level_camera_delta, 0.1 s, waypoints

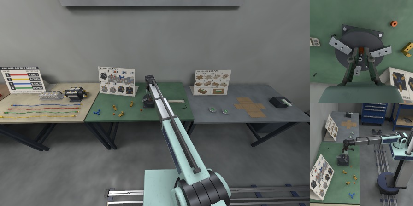R -45 730 745, 0 100 0, -97 0 -23, 14. Base. Head -1 47. Camera 821, 0 73 68, 100 0 0

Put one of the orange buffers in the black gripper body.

R500501500500500500495 B500500500 E501500
